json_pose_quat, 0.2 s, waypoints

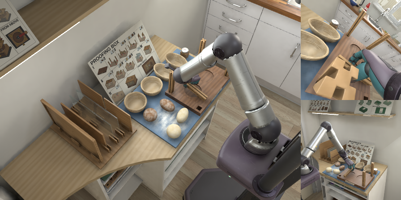R 519 -153 85, 4 -3 -100, 1 -100 3, 19, tips 15 31 124, 24 65 126, 6 65 125, -10 40 61, -21 40 55. Base. Camera 37 675 1283, 39 -42 -82, -74 -67 -1
{"arm": {"position": [0.519, -0.153, 0.085], "rotation": [0.016, 1.000, 0.005, 0.022], "gripper": 0.019, "thumb": [0.015, 0.031, 0.124], "index": [0.024, 0.065, 0.126], "middle": [0.006, 0.065, 0.125], "ring": [-0.010, 0.040, 0.061], "little": [-0.021, 0.040, 0.055]}, "base": [0.000, 0.000, 0.000]}

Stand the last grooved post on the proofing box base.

{"arm": {"position": [0.491, -0.138, 0.125], "rotation": [0.127, 0.965, -0.170, 0.156], "gripper": 0.005, "thumb": [0.017, 0.047, 0.119], "index": [0.023, 0.057, 0.123], "middle": [0.006, 0.057, 0.122], "ring": [-0.010, 0.041, 0.057], "little": [-0.021, 0.041, 0.052]}}
